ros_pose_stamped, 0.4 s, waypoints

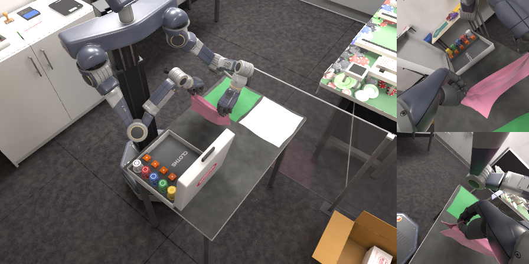R 234 182 149, 0 0 -100, -18 98 0, 0, tips 16 48 121, 23 57 125, 7 56 125, -10 43 56, -22 42 51. L 427 217 151, 0 0 -100, -18 98 0, 0, tips 17 -52 120, 24 -56 125, 4 -53 124, -10 -43 56, -22 -42 51. Base. Camera 1118 -474 1284, -48 37 -80, 63 78 -2
right_pose: {position: {x: 0.2335, y: 0.1821, z: 0.1489}, orientation: {x: 0.092, y: -0.996, z: 0.000, w: 0.002}}
right_gripper: {position: 0.0000}
right_thumb: {thumb_x: 0.0164, thumb_y: 0.0475, thumb_z: 0.1212}
right_index: {index_x: 0.0233, index_y: 0.0573, index_z: 0.1251}
right_middle: {middle_x: 0.0067, middle_y: 0.0564, middle_z: 0.1246}
right_ring: {ring_x: -0.0104, ring_y: 0.0434, ring_z: 0.0556}
right_little: {little_x: -0.0220, little_y: 0.0415, little_z: 0.0506}
left_pose: {position: {x: 0.4265, y: 0.2171, z: 0.1506}, orientation: {x: -0.092, y: 0.996, z: -0.001, w: 0.001}}
left_gripper: {position: 0.0000}
left_thumb: {thumb_x: 0.0170, thumb_y: -0.0519, thumb_z: 0.1199}
left_index: {index_x: 0.0235, index_y: -0.0564, index_z: 0.1249}
left_middle: {middle_x: 0.0041, middle_y: -0.0529, middle_z: 0.1240}
left_ring: {ring_x: -0.0100, ring_y: -0.0428, ring_z: 0.0557}
left_little: {little_x: -0.0220, little_y: -0.0419, little_z: 0.0509}
base: {forward: 0.0000, left: 0.0000, turn_left: 0.000}

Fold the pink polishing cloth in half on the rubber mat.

right_pose: {position: {x: 0.2333, y: 0.1857, z: 0.1424}, orientation: {x: 0.092, y: -0.996, z: -0.005, w: 0.003}}
right_thumb: {thumb_x: 0.0190, thumb_y: 0.0676, thumb_z: 0.1108}
right_index: {index_x: 0.0205, index_y: 0.0435, index_z: 0.1198}
right_middle: {middle_x: 0.0052, middle_y: 0.0437, middle_z: 0.1184}
right_ring: {ring_x: -0.0106, ring_y: 0.0430, ring_z: 0.0557}
right_little: {little_x: -0.0211, little_y: 0.0403, little_z: 0.0517}
left_pose: {position: {x: 0.4259, y: 0.2217, z: 0.1438}, orientation: {x: -0.092, y: 0.996, z: 0.000, w: 0.001}}
left_thumb: {thumb_x: 0.0186, thumb_y: -0.0696, thumb_z: 0.1099}
left_index: {index_x: 0.0209, index_y: -0.0438, index_z: 0.1196}
left_middle: {middle_x: 0.0055, middle_y: -0.0428, middle_z: 0.1183}
left_ring: {ring_x: -0.0105, ring_y: -0.0423, ring_z: 0.0559}
left_little: {little_x: -0.0216, little_y: -0.0419, little_z: 0.0508}
base: {forward: 0.0000, left: -0.0001, turn_left: 0.000}
